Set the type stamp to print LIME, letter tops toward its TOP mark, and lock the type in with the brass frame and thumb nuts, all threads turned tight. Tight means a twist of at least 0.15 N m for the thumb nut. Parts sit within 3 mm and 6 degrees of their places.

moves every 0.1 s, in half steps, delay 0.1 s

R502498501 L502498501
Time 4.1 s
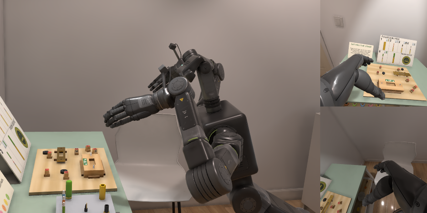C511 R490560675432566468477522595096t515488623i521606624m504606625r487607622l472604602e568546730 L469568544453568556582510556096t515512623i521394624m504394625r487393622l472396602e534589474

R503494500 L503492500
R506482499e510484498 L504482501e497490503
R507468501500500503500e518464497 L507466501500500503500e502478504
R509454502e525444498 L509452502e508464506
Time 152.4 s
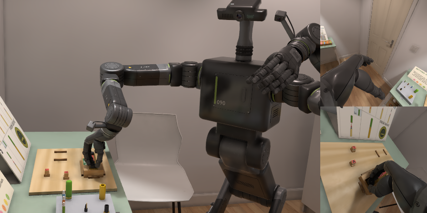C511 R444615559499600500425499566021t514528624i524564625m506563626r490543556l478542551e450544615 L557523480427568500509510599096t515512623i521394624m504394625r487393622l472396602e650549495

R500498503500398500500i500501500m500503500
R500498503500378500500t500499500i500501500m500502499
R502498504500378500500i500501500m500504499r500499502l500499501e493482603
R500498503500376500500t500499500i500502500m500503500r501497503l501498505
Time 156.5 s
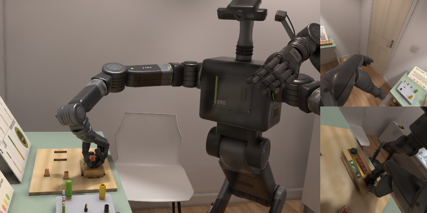C511 R444615559500600501572500570017t515529623i524562625m507561625r490540562l479539556e453544606 L557523480427568500509510599096t515512623i521394624m504394625r487393622l472396602e650549495

R500498503498618499500t502516495r500500497l500500498
R500498503498624499500r500500497l500500498
R500498503498624499500l500501498e482498610
R500498503500622500500
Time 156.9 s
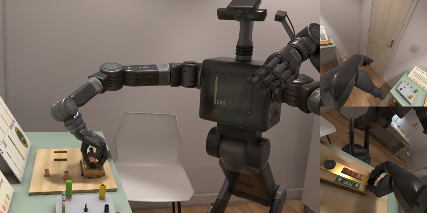C511 R444616559499600500600501501016t515530623i524561625m506561625r490539559l479539553e449545619 L557523480427568500509510599096t515512623i521394624m504394625r487393622l472396602e650549495

R500498503498622499500r500501499l500501499
R500498503498622499500e502484613
R500498503498618499500
R500498503500610500500r499501499l500501499e511470581
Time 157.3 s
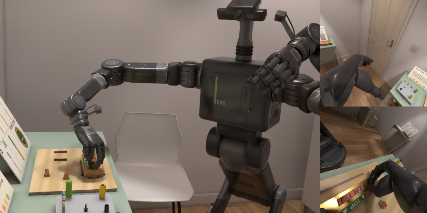C511 R444616559500600501571501429016t515530623i524562625m506561625r491540558l479541552e447543640 L557523480427568500509510599096t515512623i521394624m504394625r487393622l472396602e650549495

R502498504497592500500
R502498504497576500500
R502498504497564500500r500502499
R503498503500562500500
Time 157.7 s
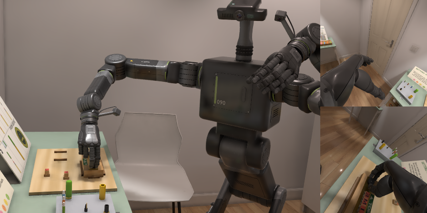C511 R444616559500600500520500402016t515530623i524562625m506561625r490541557l478542551e449538652 L557523480427568500509510599096t515512623i521394624m504394625r487393622l472396602e650549495

R503498503500562500500
R503498503500562500500
R503498503500562500500
R503498503500566500500
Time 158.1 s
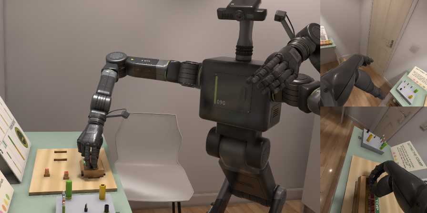C511 R444616559500600501479501402016t515530623i524562625m506561625r490543556l478542551e450536655 L557523480427568500509510599096t515512623i521394624m504394625r487393622l472396602e650549495

R503498503500576500500
R502498501499584502500
R502498501499596502500
R503498500500608503500e486508423
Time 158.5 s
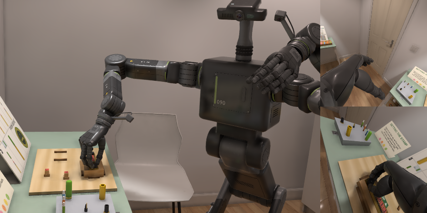C511 R444616559501600500434501425016t515530623i524562625m506561625r490543556l478542551e449538653 L557523480427568500509510599096t515512623i521394624m504394625r487393622l472396602e650549495

R503498500502618501500
R501498498502622501500e492510387
R501498498500618500500
R501498498502610501500e505512400
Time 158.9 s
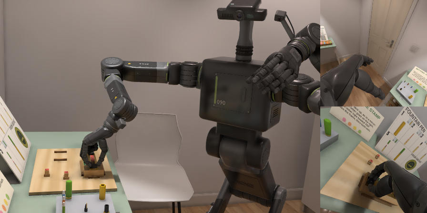C511 R444615559500600500400500492016t515530623i524561625m506560625r490543556l478542551e447541636 L557523480427568500509510599096t515512623i521394624m504394625r487393622l472396602e650549495

R503498500502588501500
R503498500502556501500
R502498501501530498500t501508498i499496499m500494498
R502498501501514498500t501500500i500499500m500499500
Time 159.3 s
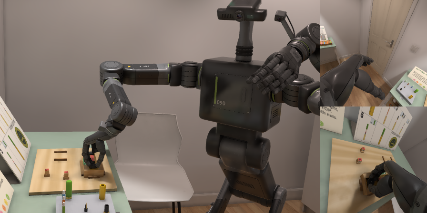C511 R444615559499600500409499542016t514530623i524561625m506561625r490543556l478542551e448543621 L557523480427568500509510599096t515512623i521394624m504394625r487393622l472396602e650549495

Rt500499500i500501500m500501500
R503496500500500500500t500499500i500502500m500501500
R502492501t500498500i500502500m500502499
R500484500500498500500t501497500i500502500m500502499
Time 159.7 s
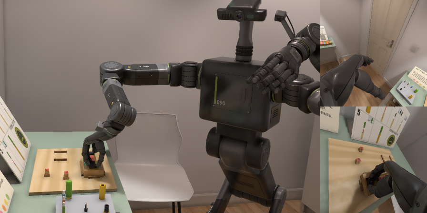C511 R444615559500600500411500546020t514528624i524563625m506563626r490543556l478542551e449544620 L557523480427568500509510599096t515512623i521394624m504394625r487393622l472396602e650549495

R502478501500498500500i500503500m500503499
R502472501i500504500m500506500r500498502l500499502
R500474503i500504500r500499504l500499503
R500480503r500499503l501497504
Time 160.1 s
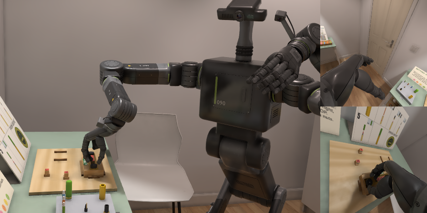C511 R444611559500600500411500545027t515525624i524567625m506568625r490541557l478541552e448542621 L557523480427568500509510599096t515512623i521394624m504394625r487393622l472396602e650549495

R500490503t500500501r500499506l501499505
hold
Rr500500504l500500503
Ri499500500r500500502
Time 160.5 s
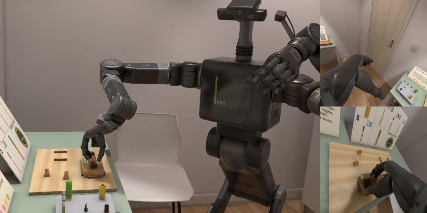C511 R444610559500600500411500545029t515525624i524569625m506570625r490540564l479539558e448541621 L557523480427568500509510599096t515512623i521394624m504394625r487393622l472396602e650549495

Rr500500502l500500501
Rt500499500i500501500l500500501
Rt500496501i500506502m500496498
Rt500485502i498517503m499483486
Rt500473501i495525501m499474467
Rt501471498i495526497m500482462
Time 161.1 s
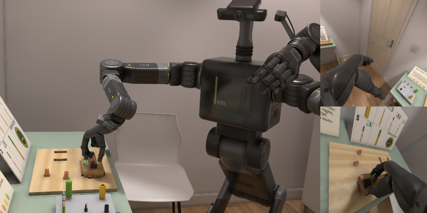C511 R444610559500600500411500545035t515519626i523577628m506562620r490540566l478539559e448541621 L557523480427568500509510599096t515512623i521394624m504394625r487393622l472396602e650549495

Rt500479496i494519495m501493467
Rt500489497i496510497m501498485
Rm501499494
Rm500500497
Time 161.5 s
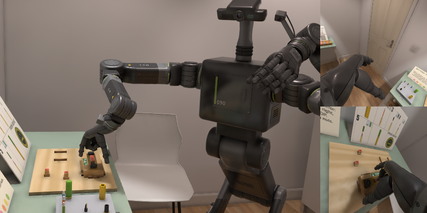C511 R444610559500600500411500545069t515490623i516605624m506543578r490540566l478539559e448541621 L557523480427568500509510599096t515512623i521394624m504394625r487393622l472396602e650549495

hold
R502498501500492500500t500510501i499495501
R499500502500480500500t500515501i499490501e497488516
R497502503500460500500t500514498i500488501
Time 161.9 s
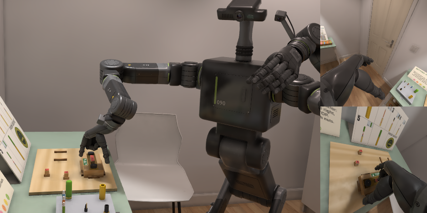C511 R444610559500600500409500542063t515494624i515602625m506543575r490540566l478539559e448541621 L557523480427568500509510599096t515512623i521394624m504394625r487393622l472396602e650549495

R499504504500440500500t500511493i500487495
R502508504500420500500t500512485i500487488
R500508503498406499500t501510485i501487483
R500510503498400499500t501510490i501490488e502494592
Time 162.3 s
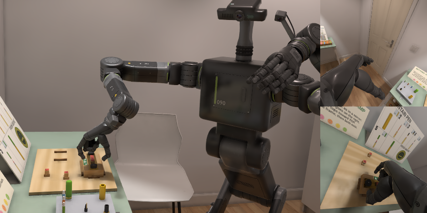C511 R444611559500600501400500501035t515512613i515582616m506543575r490540566l478539559e447540629 L557523480427568500509510599096t515512623i521394624m504394625r487393622l472396602e650549495

R500508503497398500500t500505496i501492495e507494592
R502508501497398500500t500503499i500497499e511494584
R502508501497398500500t500501499i500499499
R500508500497406500500t501505499i501496499m500500498r500500499l501500499
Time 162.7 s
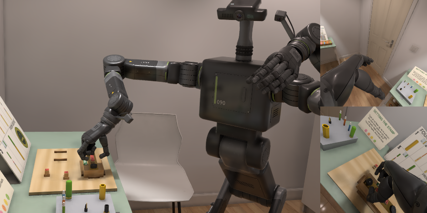C511 R444613559500600501421501438024t516519607i516573608m506543575r490540566l478539559e448539646 L557523480427568500509510599096t515512623i521394624m504394625r487393622l472396602e650549495

R499506502498420499500t500503500i500498500m500500499r500499500l501500500
R497506500498442499500t500502499i500496499m500500499r500500499
R497506500497464500500t500499500i500501500m500500501r500500501
R497506500499480502500t501500500
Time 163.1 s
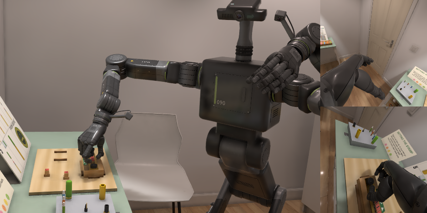C511 R444615559500600500460500409019t516522606i517570607m506544573r490540566l479539559e450538655 L557523480427568500509510599096t515512623i521394624m504394625r487393622l472396602e650549495

R499504502500492500500
hold
hold
R502508501
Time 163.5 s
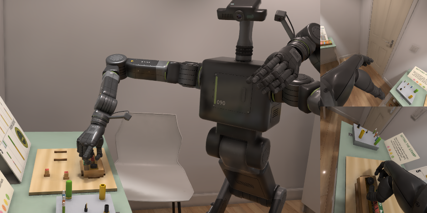C511 R443616559500600500465500406020t517522606i517572607m506543574r490540566l479539559e450539655 L557523480427568500509510599096t515512623i521394624m504394625r487393622l472396602e650549495

R502516501500498500500
R502520501
R500514500
R502510501
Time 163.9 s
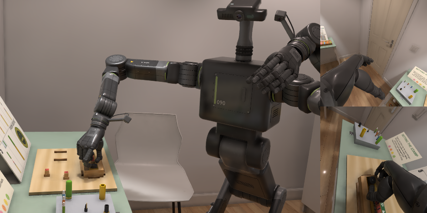C511 R443619560500600500466500406020t517522606i517572607m506543574r490540566l479539559e450539655 L557523480427568500509510599096t515512623i521394624m504394625r487393622l472396602e650549495

Rt500502500i500498500
R502500501t500505500i500496500
hold
R500498500i500496500
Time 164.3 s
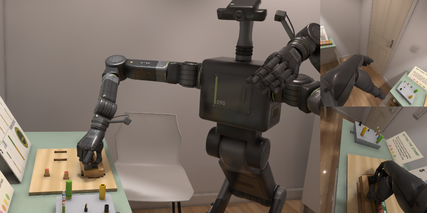C511 R443620560500600500466500406016t517525606i517569607m506543574r490540566l479539559e449540654 L557523480427568500509510599096t515512623i521394624m504394625r487393622l472396602e650549495

Ri500496500
Rt500501500i500496500
Rt500502500i500496500
Rt500503500i500501500
Rt500499500i500499500
Rt501505498i501493497m500500498r500500498l500500499
Rt502512494i503486493m500500497r500500497l500500497
Rt502517492i504483491m500500497r500500497
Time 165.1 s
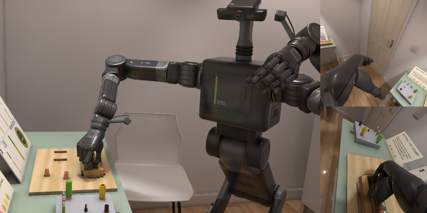C511 R443620559500600500466500406009t517529606i518564607m506543573r490540565l479539559e449540654 L557523480427568500509510599096t515512623i521394624m504394625r487393622l472396602e650549495

R503498500500506500500i503484491m500500497r500500497l501500497
R504500501501534498500t501518492i500482491m500500497r500500497
R506500502500564500500m500500497r500500497l501501498
R503500503500586500500t503517491i500482490m500500497r500500497l500500498
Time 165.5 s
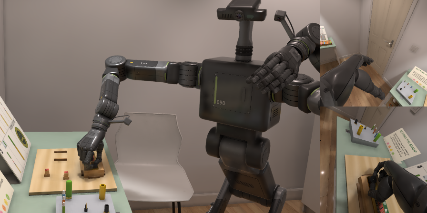C511 R443620560500600501454501411009t517530606i523564608m506544569r490540561l479539555e449540654 L557523480427568500509510599096t515512623i521394624m504394625r487393622l472396602e650549495

R506500499500598500500t504518491m500500497l500500498e489512441
R506502499500602500500m500500497r500501497l500500498
R504500498502600501500
R504500498502592501500m500501498l500501499
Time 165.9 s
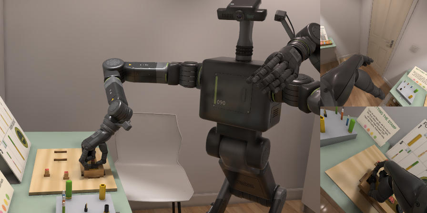C511 R444620560501600499410500456008t516530607i522564608m506544565r491540558l479540553e448543645 L557523480427568500509510599096t515512623i521394624m504394625r487393622l472396602e650549495

R503500497502586501500t505518491i499482489m500501498r499501499l500501499e498514418
R503500497502578501500
R501500498502572501500
R501500498500568500500r500501499l500501499
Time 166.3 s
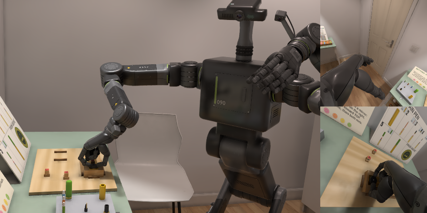C511 R444620560500600500400500509009t515530607i519564608m506545563r490541557l479541552e447546631 L557523480427568500509510599096t515512623i521394624m504394625r487393622l472396602e650549495

R500500500500560500500e506510448
R500500500501552498500
R500500497503546500500
R498500496500536500500t509518490i503483490r500501499
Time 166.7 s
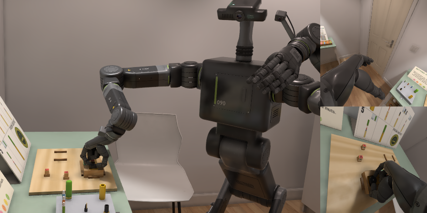C511 R444620560500600500410500545009t513530607i518563608m506545563r490542556l478542551e449548622 L557523480427568500509510599096t515512623i521394624m504394625r487393622l472396602e650549495

R498500496500522500500
hold
hold
Rt508515493i502486493
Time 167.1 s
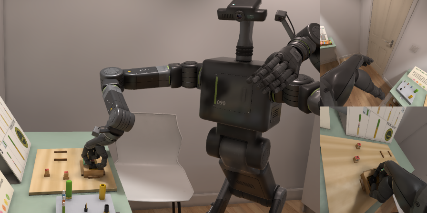C511 R444620560500600500417500555009t512530606i519564608m506545563r490543556l478542551e449549619 L557523480427568500509510599096t515512623i521394624m504394625r487393622l472396602e650549495

Rt504506498i501494498
Rt500499500i499500500
Ri500501500
Rt500497500i499502500
Rt501497500i500502500
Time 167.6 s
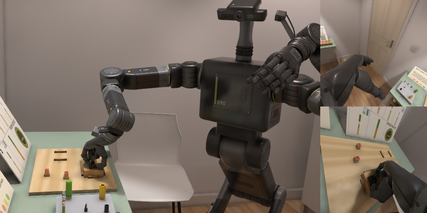C511 R444620559500600500417500556010t511529606i518565608m506545563r490543556l478542551e449549618 L557523480427568500509510599096t515512623i521394624m504394625r487393622l472396602e650549495

Rt500494501i499505499m500500501r500499501l500500501
Rt502494500i499507499m500499505r500499504l500499504
Rt504496500i499505500m500500506r500497505l501497504
Ri499502500m500500506r500499506l500499504
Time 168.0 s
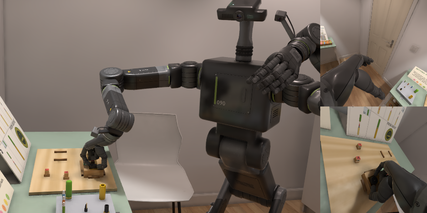C511 R444620559500600500417500556019t512523607i518570607m506544565r490542557l478541552e449549618 L557523480427568500509510599096t515512623i521394624m504394625r487393622l472396602e650549495

R500496503m500500506l500500503
R500484503500498500500r500500502l500500503
R501470506500492500500t501500500m500500503r500500502
R496464517500476500500r500500502l501500502
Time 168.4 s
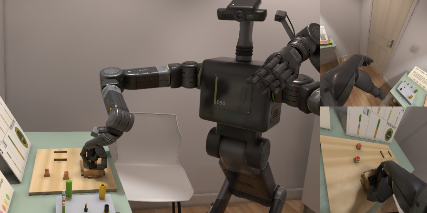C511 R444619559500600500417500556021t516522607i517572607m506544573r490541563l478540557e449549618 L557523480427568500509510599096t515512623i521394624m504394625r487393622l472396602e650549495

R492468532500456500500r500500502
R487478547500434500500r500500502e489470598
R485488555500416500500l500499501e496472624
R486494558500406500500e506476643
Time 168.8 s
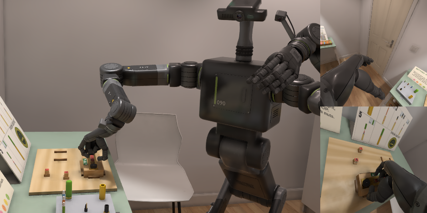C511 R443614564500600500405500532021t516522607i517572607m506544574r490540565l479540559e447545629 L557523480427568500509510599096t515512623i521394624m504394625r487393622l472396602e650549495

R486496558500400500500
R487498557498398499500
R485498555497400500500
R484498554497406500500
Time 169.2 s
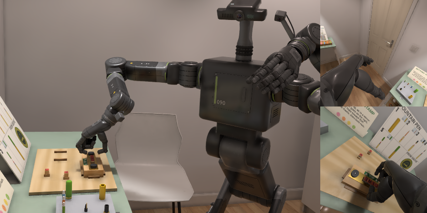C511 R440613575500600501405501469021t517522607i517572607m506544574r490540566l478539560e450541657 L557523480427568500509510599096t515512623i521394624m504394625r487393622l472396602e650549495

R486498551498414499500
R486500548498422499500
R485502547498430499500
R486506543499444502500
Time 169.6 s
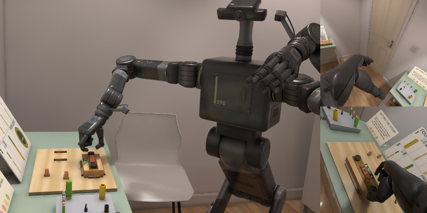C511 R437613585501600501439501421021t517522607i517572607m506544574r490540566l478539560e460541679 L557523481427568500509510599096t515512623i521394624m504394625r487393622l472396602e650549495

R489512529499462502500
R494516516500478500500
R498510506500490500500
hold
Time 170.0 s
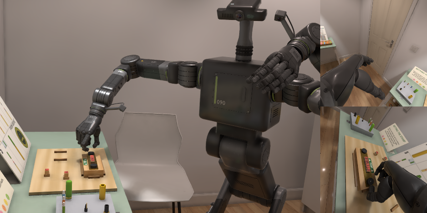C511 R435616591500600500464500407021t517522607i517572607m506544574r490540566l478539560e463540684 L557523481427568500509510599096t515512623i521394624m504394625r487393622l472396602e650549495

hold
hold
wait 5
R501506498
R504514498
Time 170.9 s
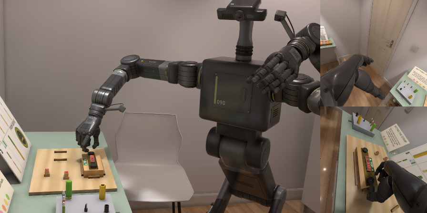C511 R434616592500600500465500406021t517522607i517572607m506544574r490540566l478539560e463540684 L557523480427568500509510599096t515512623i521394624m504394625r487393622l472396602e650549495

R504518498
R503514500
R501508498
R501504498t500503499i500497500
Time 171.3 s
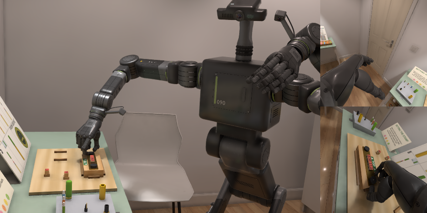C511 R435619591500600500465500406021t517522607i517572607m506544574r490540566l478539560e463540683 L557523480427568500509510599096t515512623i521394624m504394625r487393622l472396602e650549495

Rt501505499i501495500
R500500500t501505500
Ri501495500
Ri500495500
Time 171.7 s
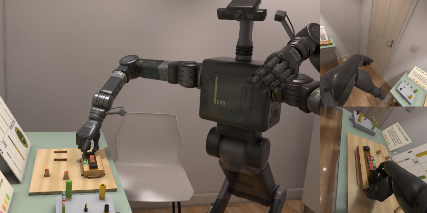C511 R435620591500600500465500406014t517526606i518567607m506544574r490540566l478539560e462540683 L557523480427568500509510599096t515512623i521394624m504394625r487393622l472396602e650549495

Rt500501500i500495500
Rt500502500i500501500
Rt500504500
Rt500500499i500498499
Rt500506497i501491497m500500499r500500498l500501499
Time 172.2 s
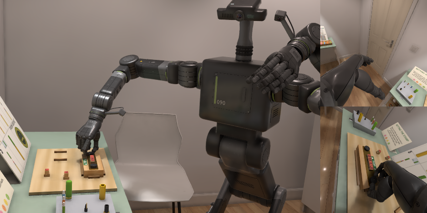C511 R435620591500600500465500406011t517529607i518566608m506544574r490540566l478539560e462540683 L557523480427568500509510599096t515512623i521394624m504394625r487393622l472396602e650549495

Rt501512494i502485493m500500497r500500497l501500497
Rt502517492i504482490m500500497l501501497
R502498501500504500500m500500497r500500497
R502500501500524500500t502518492m500500497r500500497l501500498
R502500501500546500500m500500497r500500497l500500498
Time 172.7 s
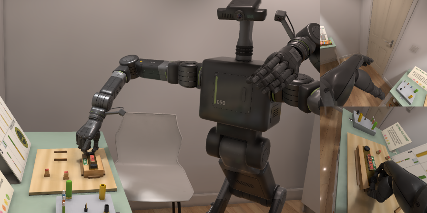C511 R435620591500600500464500407009t517530606i518564608m506544571r490540563l479540557e462540683 L557523480427568500509510599096t515512623i521394624m504394625r487393622l472396602e650549495

R504500501500560500500i504481490m500500497r500500497l500500498
R504500501500570500500
R503500500500582500500m500500497r500501497l500501498
R503500500500588500500
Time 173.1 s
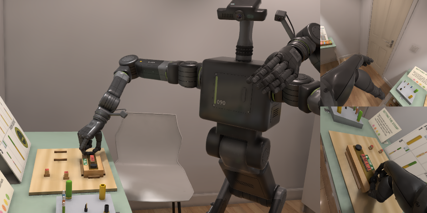C511 R435620591500600500434500425009t516530606i517564608m506544567r490540559l479540554e462541682 L557523480427568500509510599096t515512623i521394624m504394625r487393622l472396602e650549495

R503500500500588500500m500500497l500501498
R503500500500580500500m500501498r499501499l500501498e464504439
R503500500500570500500
R503500500502560501500
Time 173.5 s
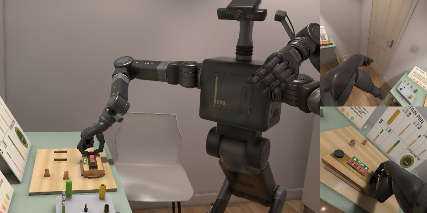C511 R435620591500600500406500465009t515530607i517564608m506544564r490541557l478541552e456542673 L557523480427568500509510599096t515512623i521394624m504394625r487393622l472396602e650549495

R503500500503550500500r500501499
R503500500503538500500
R503500500500522500500
Rt508518491
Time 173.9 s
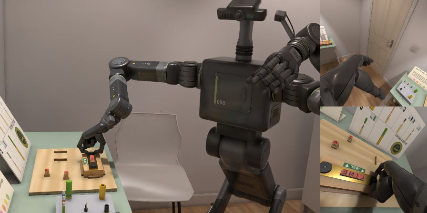C511 R435620591500600500400500505009t513530607i518564608m506545563r490542556l478542551e452543663 L557523480427568500509510599096t515512623i521394624m504394625r487393622l472396602e650549495

hold
hold
R501500498501522498500
R501500498501542498500e484496456
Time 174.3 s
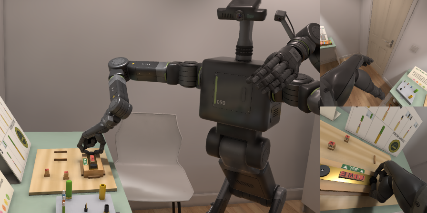C511 R435620591500600500400500509009t513530607i518564608m506545563r490543556l478542551e452543663 L557523480427568500509510599096t515512623i521394624m504394625r487393622l472396602e650549495

R503500497500548500500
R501500496500538500500
R501500496500524500500
Rt510518491i503483490
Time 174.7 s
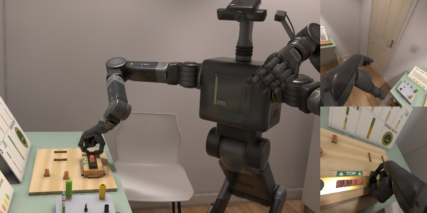C511 R436620592500600500406500534009t512530607i518564608m506545563r490543556l478542551e450542656 L557523480427568500509510599096t515512623i521394624m504394625r487393622l472396602e650549495

hold
hold
Rt508514494i502486493
Rt503505498i501495498
Rt500499500i500501500
